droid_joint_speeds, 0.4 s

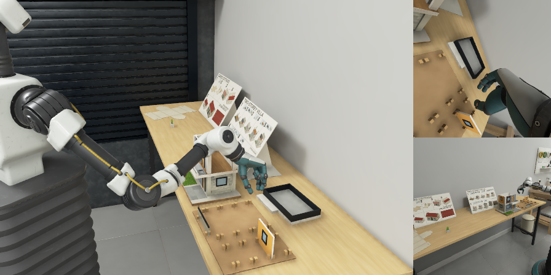R joints 21 38 86 7 -77 5, 488 -568 162, -16 -39 -91, 95 -31 -3, 26, tips 15 26 125, 24 67 125, 7 67 125, -10 40 66, -21 39 60. Torso joints 444. Base. Camera -457 -1064 788, 74 55 -38, 60 -80 0

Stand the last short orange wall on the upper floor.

[-0.35, 0.23, -0.15, -0.27, 0.14, 0.53, 0.72, 0.000, 0.000, 0.000, 0.000, 0.000, 0.000, 0.000, 0.000, 0.000, 0.000, 0.000, 0.000, 0.000, 0.000, 0.000, 0.000, 0.000, 0.000, 0.000]
